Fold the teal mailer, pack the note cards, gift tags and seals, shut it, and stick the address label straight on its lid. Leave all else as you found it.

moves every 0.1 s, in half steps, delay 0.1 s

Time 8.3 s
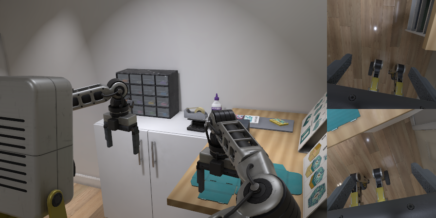C517 R535621429500600500584500445110e540578358 L459610489500600500584500445110e395568460

hold
R500496500 L500496500
R500488500e500488500 L500488500e500488500
R500476500e500474500 L500476500e500474500
R500464500e500462500 L500464500e500462500
R500456500e500458500 L500456500e500458500
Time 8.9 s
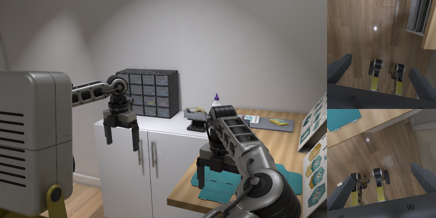C517 R535617429500600500584500445110e540576358 L459607489500600500584500445110e395566460

R500446500e499454502 L500446500e503456499
R500448500e497454501 L500448500e503456499
R500454500e500456500 L500454500e501456498
R500460500e500458500 L500460500e500456500
R500460500e500458500 L500458500e500458500
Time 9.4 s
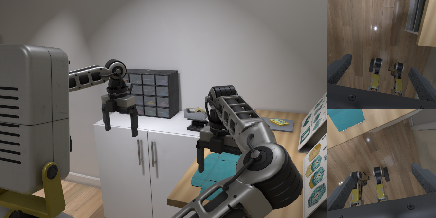C517 R535604429500600500584500445110e540564358 L459593489500600500584500445110e395554460

R500458500e500458500 L500458500e500458500
R500456500e500458500 L500456500e500458500
R500460500e500458500 L500460500e500458500
R500460500e500460500 L500462500e500460500
R500460500e500460500 L500460500e500460500
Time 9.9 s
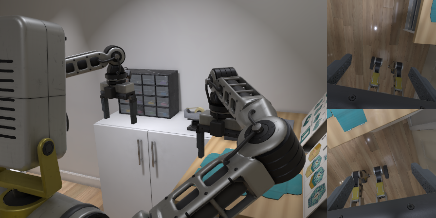C517 R535593429500600500584500445110e540553358 L459582489500600500584500445110e395543460

R500460500e500460500 L500460500e500460500
R500462500e500460500 L500462500e499460502
R500460500e500460500 L500460500e500460500
R500460500e500460500 L500460500e500460500
R500462500e500460500 L500462500e500460500
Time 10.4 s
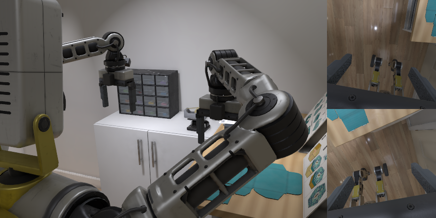C517 R535582429500600500584500445110e540542358 L459571489500600500584500445110e395532460

R500466500e503462499 L500466500e497460501
R500476500e503466499 L500474500e496464503
R500488500e503480499 L500486500e496480503
R500496500
hold
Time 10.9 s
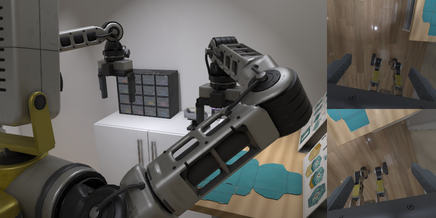C517 R535576429500600500584500445110e540533358 L459565489500600500584500445110e395523460

L500500500
hold
hold
B501500502
B503500509
B505500518
